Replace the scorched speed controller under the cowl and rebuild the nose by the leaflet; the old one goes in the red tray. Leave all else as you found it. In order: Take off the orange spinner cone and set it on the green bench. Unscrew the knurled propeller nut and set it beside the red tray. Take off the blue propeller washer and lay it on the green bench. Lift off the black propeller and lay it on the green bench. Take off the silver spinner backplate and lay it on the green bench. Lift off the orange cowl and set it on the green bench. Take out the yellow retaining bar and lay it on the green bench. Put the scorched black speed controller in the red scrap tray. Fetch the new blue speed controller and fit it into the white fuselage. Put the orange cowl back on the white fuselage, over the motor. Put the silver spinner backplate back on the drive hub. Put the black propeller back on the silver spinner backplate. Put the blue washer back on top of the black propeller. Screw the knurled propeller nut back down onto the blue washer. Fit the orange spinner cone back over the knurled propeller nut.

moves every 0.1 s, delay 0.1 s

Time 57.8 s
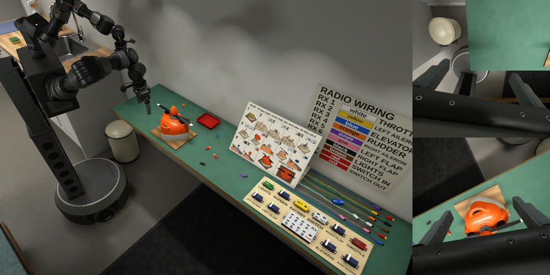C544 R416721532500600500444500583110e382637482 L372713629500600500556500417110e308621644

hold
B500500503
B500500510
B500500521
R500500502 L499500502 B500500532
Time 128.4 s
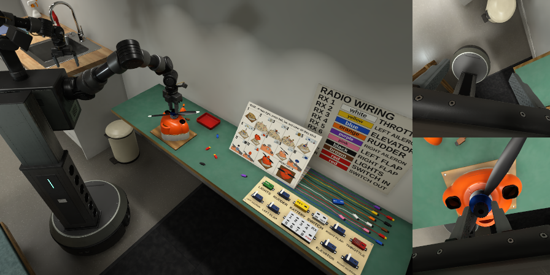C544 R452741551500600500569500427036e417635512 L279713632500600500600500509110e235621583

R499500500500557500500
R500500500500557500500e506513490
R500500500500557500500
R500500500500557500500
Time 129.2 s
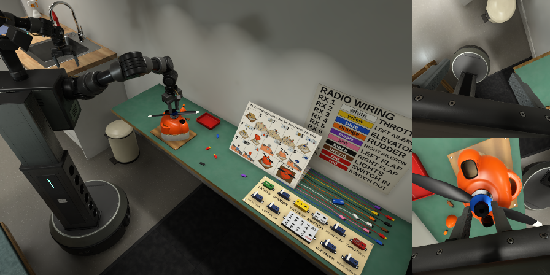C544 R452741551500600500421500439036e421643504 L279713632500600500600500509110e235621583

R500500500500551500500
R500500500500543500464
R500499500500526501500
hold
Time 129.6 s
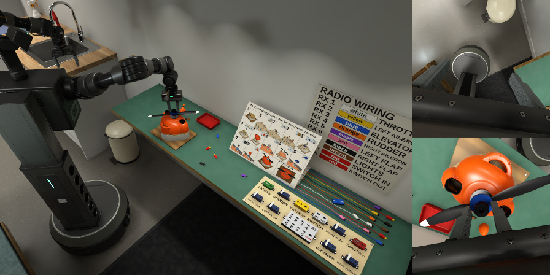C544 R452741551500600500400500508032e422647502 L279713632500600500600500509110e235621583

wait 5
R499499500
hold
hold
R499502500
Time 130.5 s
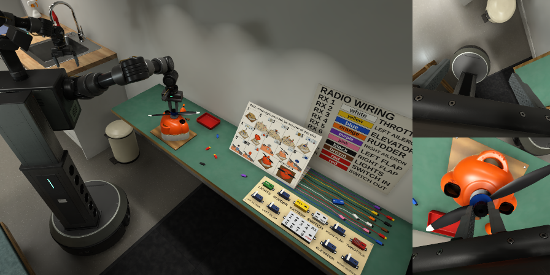C544 R452741551500600500401500516024e422647502 L279713632500600500600500509110e235621583

R500506500500499500500
R500509500500492500500
R501511500500482500500
R502510500499464500500
R501508500499449501500
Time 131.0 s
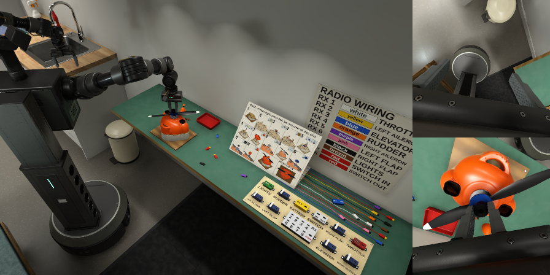C544 R452742551500600500400500504024e422647503 L279713632500600500600500509110e235621583

R501506500500440500500
R501504500500438500500
R502503500500439500500
R501502501500438500500
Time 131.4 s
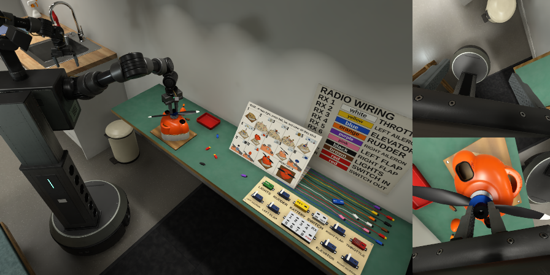C544 R452743551500600500433500426025e421643506 L279713632500600500600500509110e235621583

R501502501500438500500
R500502501500439500500
R500501501500439500500
R500501500500439500500
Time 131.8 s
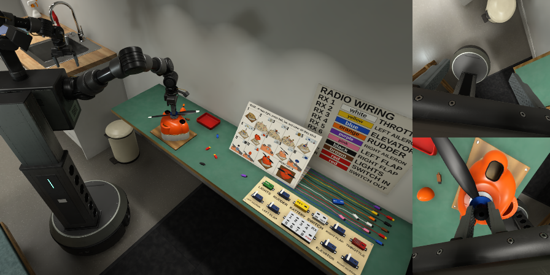C544 R453743551500600500503500400025e420639509 L279713632500600500600500509110e235621583

R500500500500438500500
R500500500500439500500
R500500500500440500500e497493508
R500500499500439500500
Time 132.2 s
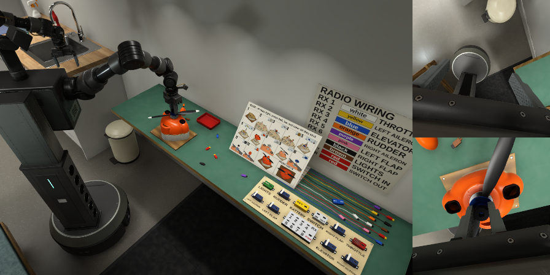C544 R453743551500600500578500437025e418635513 L279713632500600500600500509110e235621583

R500500499500440500500
R501500499500439500500
R501499500500440500500
R501499500500442500500
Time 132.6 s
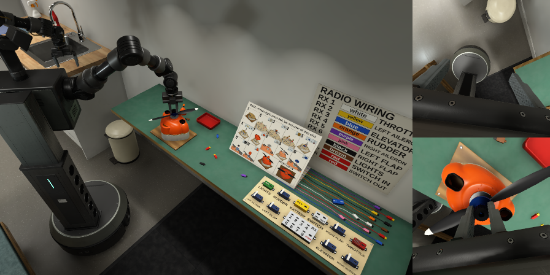C544 R452743551500600500598500520025e417632517 L279713632500600500600500509110e235621583

R501499499500447499500
R501499499500455499500
R500499500500473499500
hold
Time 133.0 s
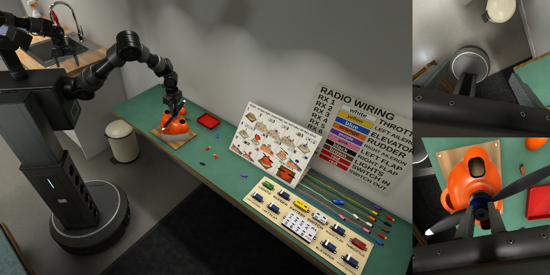C544 R453743551500600500552500585025e415629523 L279713632500600500600500509110e235621583

hold
R500499500500500500500
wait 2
R500499500500500499508
hold
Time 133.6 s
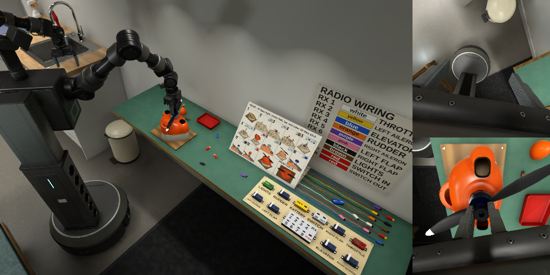C544 R453743551500600500549500587025e415629523 L279713632500600500600500509110e235621583

hold
hold
R500498500
R500496500
R499495500
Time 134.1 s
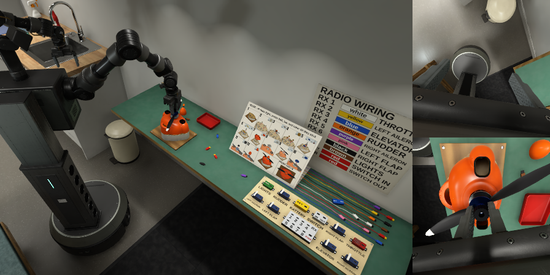C544 R453743551500600500549500587025e415629523 L279713632500600500600500509110e235621583

R499494500
hold
hold
hold
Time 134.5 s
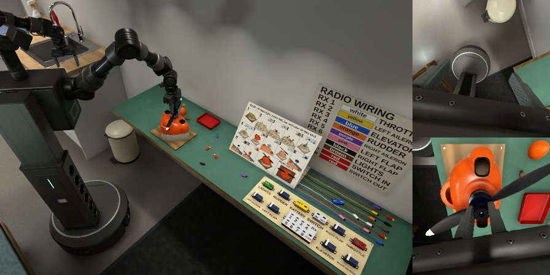C544 R453741551501600500549500587025e414627523 L279713632500600500600500509110e235621583

R500501500
R500503499
R499504499
R499503500
R499502500
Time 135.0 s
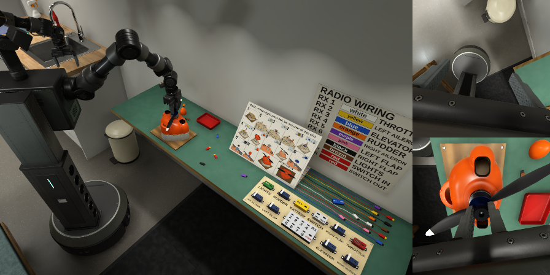C544 R453743551500600500549500587025e414628523 L279713632500600500600500509110e235621583

R499502500500500500510
R499502500500500500506
hold
hold
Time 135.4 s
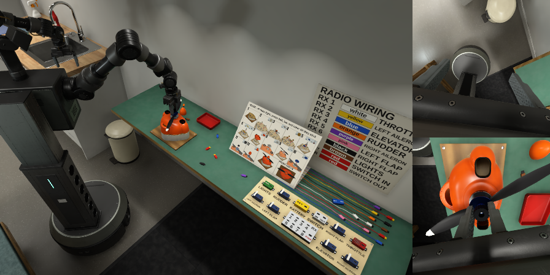C544 R452743551501600500550500587025e415629523 L279713632500600500600500509110e235621583

hold
hold
hold
R500501500
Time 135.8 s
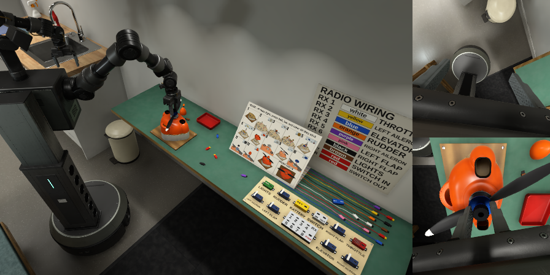C544 R452744551500600500549500587031e415629523 L279713632500600500600500509110e235621583

R500502499500500501500
R500503500
R500504500
R500505500
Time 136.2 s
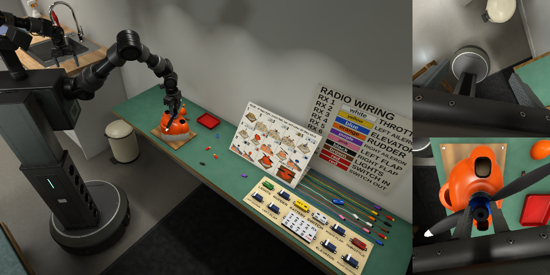C544 R452744551500600500549500587031e415629523 L279713632500600500600500509110e235621583

hold
R500506500
R500507500
hold
R500508500
R500509500
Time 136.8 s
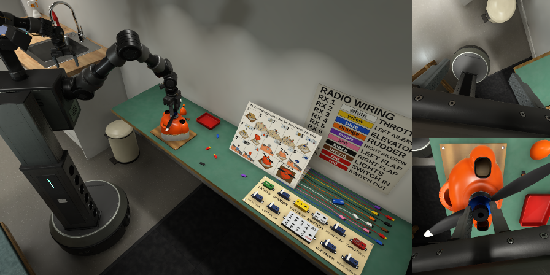C544 R452744551500600500550500587031e416629523 L279713632500600500600500509110e235621583

R501509500500500501500
hold
R501510500
hold
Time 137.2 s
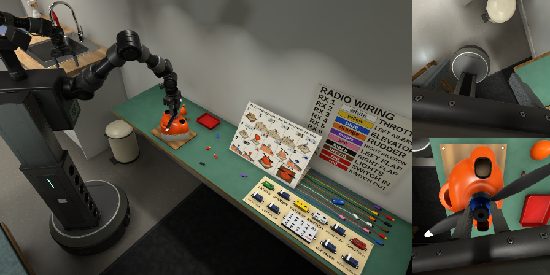C544 R452744551500600500550500587031e416630523 L279713632500600500600500509110e235621583

hold
R501508500
R501506500
R501503500
R500501500500500500500
R500499500
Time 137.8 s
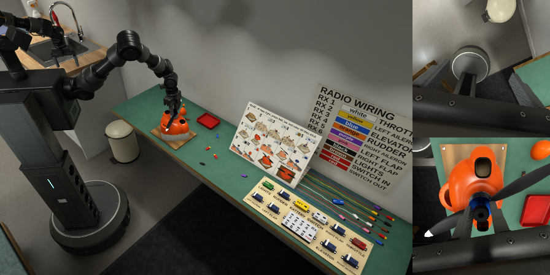C544 R452744551499600500550500587031e416629523 L279713632500600500600500509110e235621583

R500497500500500499500
hold
hold
hold
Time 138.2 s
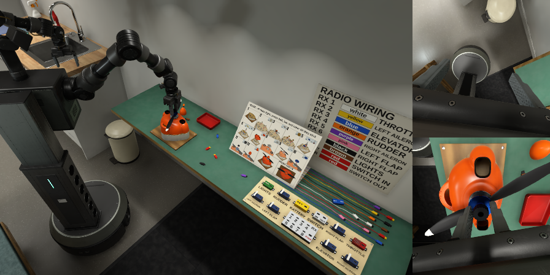C544 R452744551500600500550500587031e415629523 L279713632500600500600500509110e235621583

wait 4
R500500499
hold
hold
hold
R500499500500516500500
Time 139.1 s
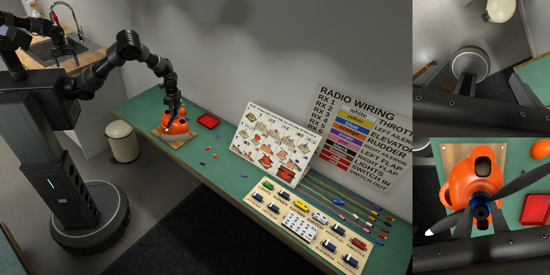C544 R453744551500600500550500587031e415629523 L279713632500600500600500509110e235621583

R500499500500533500500
R500499501500545500500
R500498500500550500500e503508487
R500498500500554500500
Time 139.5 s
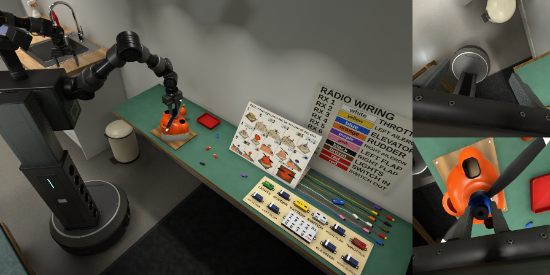C544 R453743551500600500579500561031e416630520 L279713632500600500600500509110e235621583

R499498500500554500500
R499498500500553500500
R500498500500553500500
R500499500500554500500
